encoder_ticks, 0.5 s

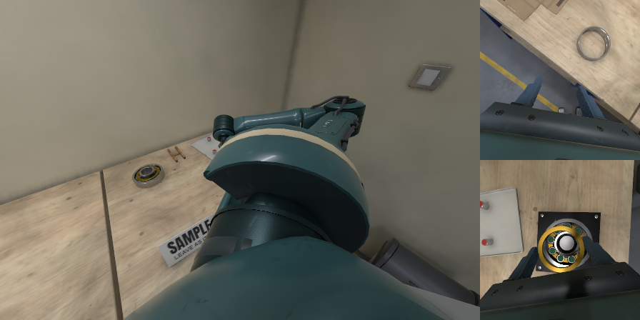R joints 93 118 -104 132 -119 97 127, 183 -535 93, -15 -40 -91, -93 36 0, 86. L joints 64 67 -60 125 -113 81 44, 454 257 149, 43 -9 -90, -18 -98 1, 68. Torso joints 411. Base. Head -73 40. Camera 54 -81 500, 23 -74 -64, -96 -29 0
3104,3387,861,3554,692,3154,3489,86,2775,2805,1362,3467,762,2972,2552,68,411,0,0,2048,1219,2498

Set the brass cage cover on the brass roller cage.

3094,3405,851,3564,686,3145,3507,83,2776,2805,1362,3467,762,2972,2553,68,411,0,0,2048,1221,2498
